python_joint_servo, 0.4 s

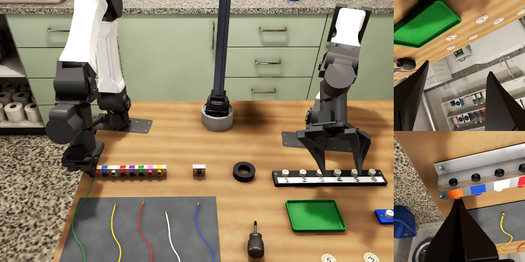R joints 3 -9 133 40 88 -5, 301 -287 31, 27 5 -96, -14 99 1, 1. L joints 15 -54 152 30 103 -29, 288 299 110, 80 1 -60, 36 79 50, 75. Camera 861 50 654, -77 -10 -63, -13 99 0
right.servo_j([0.047, -0.156, 2.316, 0.702, 1.538, -0.088])
right.gripper.move(0.001)
left.servo_j([0.264, -0.942, 2.650, 0.522, 1.794, -0.507])
left.gripper.move(0.075)

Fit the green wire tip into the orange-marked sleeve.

right.servo_j([0.050, -0.154, 2.312, 0.699, 1.542, -0.086])
right.gripper.move(0.014)
